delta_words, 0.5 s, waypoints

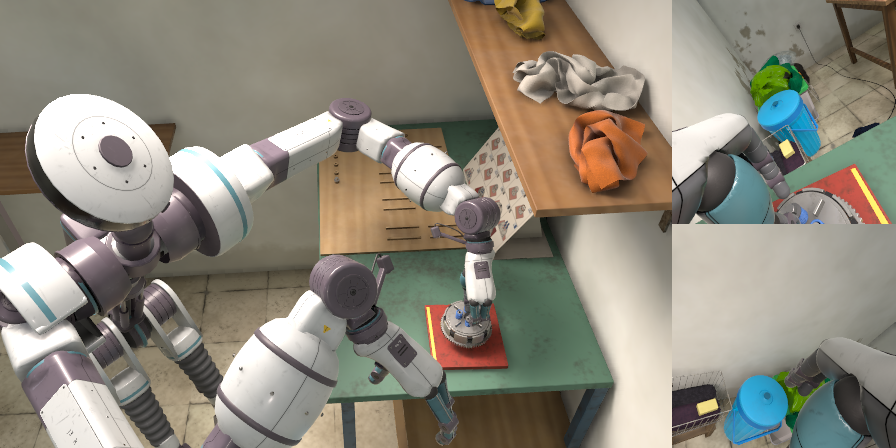R 84 893 507, 0 100 0, 75 0 -66, 119, tips 21 -14 152, 30 130 154, 6 130 155. L 285 1218 927, 0 100 0, -12 0 99, 7, tips 21 -38 153, 23 -78 155, 9 -53 91. Base. Camera 1351, -3 69 72, 100 4 0

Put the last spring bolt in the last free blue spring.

R right 0t500500500 L up 10 open 3t500502500i500499500m500499501 B500500500
